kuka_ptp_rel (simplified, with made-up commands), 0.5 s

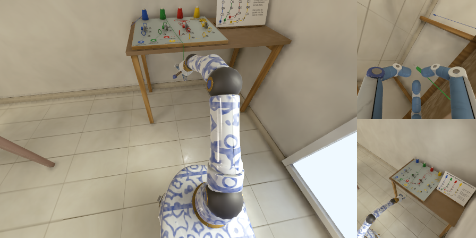R joints 7 41 12 73 -10 17 2, 811 21 634, 77 7 -64, 64 4 77, 24, tips 0 -20 132, 17 10 132, -18 10 133. Torso joints 98. Base. Head -6 51. Camera 15 142 1116, 62 -7 -78, -11 -99 0

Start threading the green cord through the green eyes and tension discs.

PTP_REL {A1 -2.92, A2 0.95, A3 -2.49, A4 0.87, A5 -0.39, A6 -2.10, A7 2.22}
GRIP(23.9)
